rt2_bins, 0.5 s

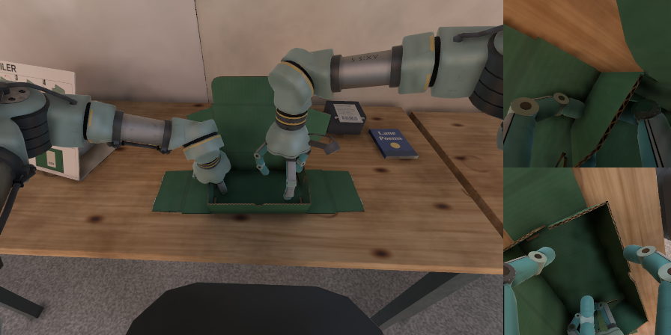R 498 -59 109, -2 0 -100, -61 79 2, 84, tips 0 -51 147, 48 28 147, -38 22 145. L 571 117 6, 38 0 -93, 81 -48 33, 1, tips 0 7 131, 11 -5 131, -6 -3 130. Base. Head 2 45. Camera 104 3 524, 71 2 -70, 3 -100 0

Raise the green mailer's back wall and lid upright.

0 147 65 125 133 117 247 138 128 142 118 127 127 128 132 125 122 128 128 128 128 128 128 254 128 128 128 128 128 128 128 128 128 128 128 128 128 128
